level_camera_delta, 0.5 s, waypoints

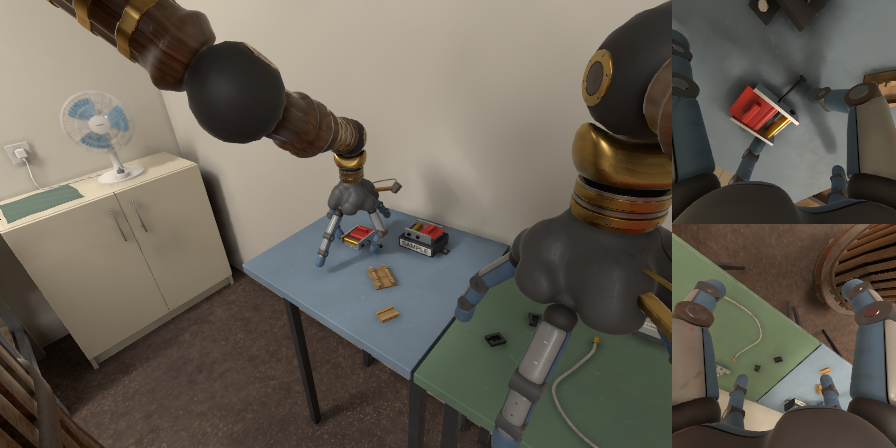R 203 330 236, 0 100 0, -64 0 77, 195, tips 0 -110 179, 109 0 179, 0 109 179, -109 0 179. L 7 508 775, 0 100 1, 74 1 -68, 94, tips 0 57 179, 141 0 162, 0 -56 179, -139 0 163. Camera 529, -5 50 86, 100 10 0

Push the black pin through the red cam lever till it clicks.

R500500500500500500500 L508499498500500500526t500512500i504500496m500487500r494500495
